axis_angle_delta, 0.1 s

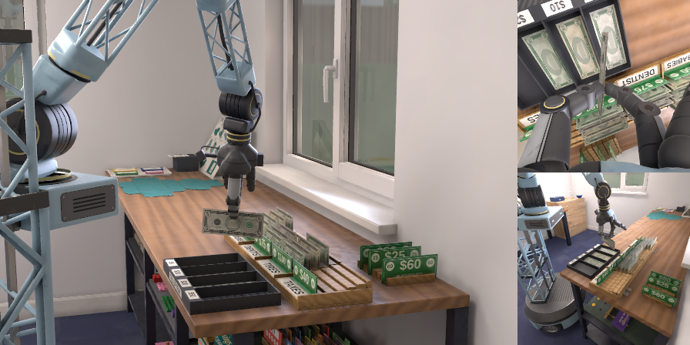R 540 -138 177, 12 17 -98, 83 52 19, 0, tips 0 -12 175, 30 125 157, 0 10 177, -30 125 157. Base. Camera -819 -1223 539, 79 59 -15, 60 -80 0

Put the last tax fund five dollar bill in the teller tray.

position: -0.1 5.4 -0.6; rotation: 0.17 -0.06 0.98 14.7; gripper: 0.0; thumb: 0.0 0.1 -0.1; index: 0.0 0.0 0.1; middle: 0.0 -0.2 -0.1
base: 0.0 0.0 0.0
